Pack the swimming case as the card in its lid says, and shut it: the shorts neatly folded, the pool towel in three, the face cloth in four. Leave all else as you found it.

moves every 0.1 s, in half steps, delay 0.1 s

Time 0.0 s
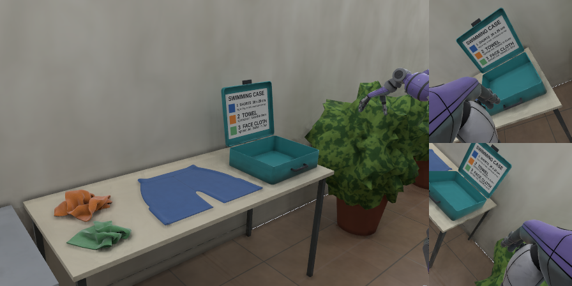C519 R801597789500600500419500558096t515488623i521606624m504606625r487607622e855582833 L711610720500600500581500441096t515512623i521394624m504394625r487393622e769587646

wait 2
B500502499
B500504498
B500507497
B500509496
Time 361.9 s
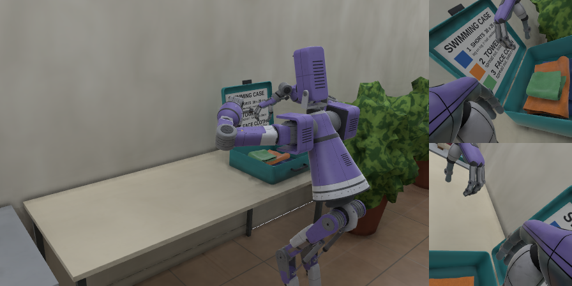C519 R582644798490599500401490497044t515518624i521576626m504576625r487577622e680623808 L541650748501600509490509401056t515489625i521417625m504418626r487417622e520627651

R502416528500534509500e503452495
R498422530501534507500e491458495
R493422535502532505500e482462495
R490426537503532504500e476458494
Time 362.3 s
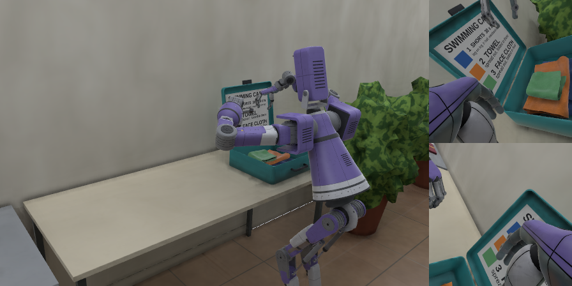C519 R582626805485599503404485522044t515518624i521576626m504576625r487577622e680614807 L541650748501600509490509401056t515489625i521417625m504418626r487417622e520627651

R486428540504532505500
R485428542504532506500
R486432540504530506500
R486428540504532505500
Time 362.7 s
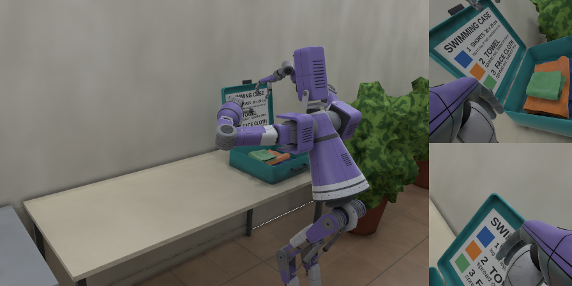C519 R579610814483598508412481544044t515518624i521576626m504576625r487577622e675605806 L541650748501600509490509401056t515489625i521417625m504418626r487417622e520626651

R485430542504532505500
R483434545504532505500
R480444548504530505500t500502500i500499500r500499500
R472458555503522504500t500501500m500499500e456466480
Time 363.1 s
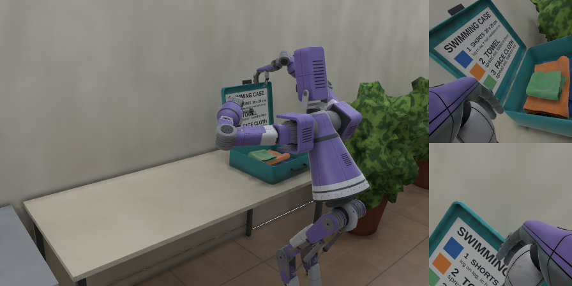C519 R575595823483597515425477563044t515518624i521576626m504576625r487577622e666596803 L541650748501600509490509401056t515489625i521417625m504418626r487417622e520626651

R465472560502514501500r500498500
R459482567502512501500t500505500i500497500m500498500
R453490570502510501500t500502500m500498500r500498500
R452494572502510501500t500506499i500496499
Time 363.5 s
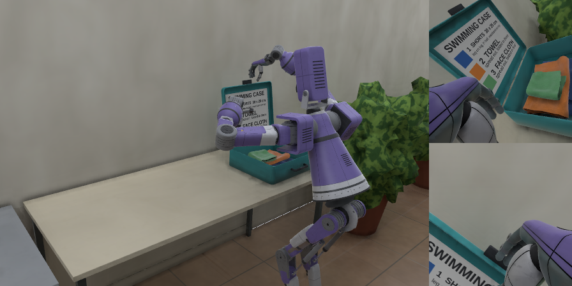C519 R568589837484597517433477571039t516521624i521574626m504575625r487575622e655590798 L541650748501600509490509401056t515489625i521417625m504418626r487417622e520627651

R456494568502510501500t499499500i500499500m500499500
R471498544i500501500
hold
Rt500499500
